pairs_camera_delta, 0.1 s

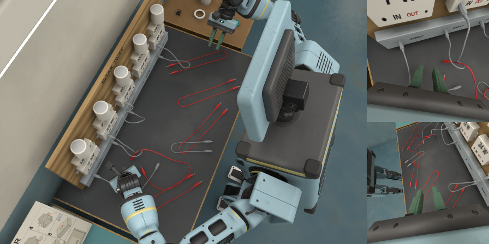R 128 -322 1377, -29 80 52, -89 -42 15, 24. L -253 207 1344, -31 -7 95, 81 -55 23, 24. Base. Camera 1446, 1 -36 -93

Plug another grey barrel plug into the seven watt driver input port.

R: position x=+0 y=+0 z=+0 | L: position x=+31 y=-9 z=+8 rotation rx=-0.2 ry=+5.6 rz=+14.4
